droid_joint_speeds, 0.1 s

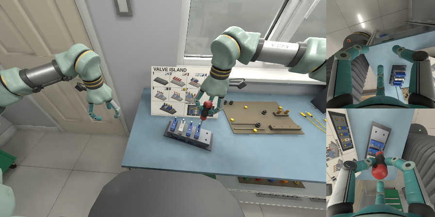R joints 106 33 -98 103 -110 107 62, 480 -142 1024, -2 0 -100, -89 46 2, 25, tips 0 -21 146, 17 9 145, -19 10 146. L joints 88 54 -80 111 -130 122 31, 457 278 980, 0 1 -100, 96 27 0, 62, tips 0 39 147, 34 -19 146, -34 -20 146. Torso joints 358. Base. Head 5 46. Camera 107 7 1393, 69 6 -72, 8 -100 0

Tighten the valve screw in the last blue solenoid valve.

[0.14, -0.01, -0.18, 0.05, 0.12, -0.20, -2.10, 0.93, 0.000, 0.000, 0.000, 0.000, 0.000, 0.000, -0.009, 0.000, 0.010, 0.00, 0.00, 0.00, 0.00, 0.00, 0.00, 0.00, 0.56, 0.000, 0.000, 0.000, 0.000, 0.000, 0.000, 0.000, 0.000, 0.000, 0.000, 0.000, 0.000, 0.00, 0.00, 0.00]
